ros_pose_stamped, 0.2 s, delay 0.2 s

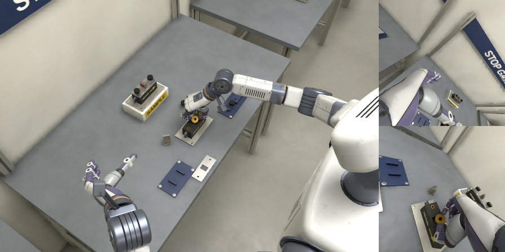R 604 -271 66, 1 0 -100, 78 63 1, 13, tips 17 26 107, 18 63 108, 6 44 63, -10 41 57, -22 41 51. L 554 182 443, 40 -88 -25, -79 -47 39, 96, tips 15 12 123, 21 -106 124, 4 -106 125, -13 -107 122, -28 -104 102. Camera 168 422 1175, 32 -48 -82, -84 -55 0
right_pose: {position: {x: 0.6040, y: -0.2714, z: 0.0663}, orientation: {x: 0.433, y: 0.901, z: 0.001, w: 0.003}}
right_gripper: {position: 0.0126}
right_thumb: {thumb_x: 0.0172, thumb_y: 0.0261, thumb_z: 0.1066}
right_index: {index_x: 0.0181, index_y: 0.0633, index_z: 0.1079}
right_middle: {middle_x: 0.0064, middle_y: 0.0442, middle_z: 0.0634}
right_ring: {ring_x: -0.0100, ring_y: 0.0413, ring_z: 0.0567}
right_little: {little_x: -0.0216, little_y: 0.0411, little_z: 0.0513}
left_pose: {position: {x: 0.5537, y: 0.1817, z: 0.4428}, orientation: {x: 0.738, y: -0.281, z: 0.437, w: 0.431}}
left_gripper: {position: 0.0960}
left_thumb: {thumb_x: 0.0150, thumb_y: 0.0120, thumb_z: 0.1231}
left_index: {index_x: 0.0211, index_y: -0.1056, index_z: 0.1242}
left_middle: {middle_x: 0.0040, middle_y: -0.1062, middle_z: 0.1253}
left_ring: {ring_x: -0.0126, ring_y: -0.1069, ring_z: 0.1215}
left_little: {little_x: -0.0282, little_y: -0.1044, little_z: 0.1022}

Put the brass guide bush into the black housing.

right_pose: {position: {x: 0.6042, y: -0.2720, z: 0.0779}, orientation: {x: 0.433, y: 0.901, z: 0.001, w: 0.003}}
right_gripper: {position: 0.0112}
right_thumb: {thumb_x: 0.0171, thumb_y: 0.0259, thumb_z: 0.1056}
right_index: {index_x: 0.0180, index_y: 0.0597, index_z: 0.1059}
right_middle: {middle_x: 0.0064, middle_y: 0.0443, middle_z: 0.0672}
right_ring: {ring_x: -0.0097, ring_y: 0.0420, ring_z: 0.0588}
right_little: {little_x: -0.0212, little_y: 0.0406, little_z: 0.0537}
left_pose: {position: {x: 0.5539, y: 0.1817, z: 0.4425}, orientation: {x: 0.738, y: -0.281, z: 0.436, w: 0.431}}
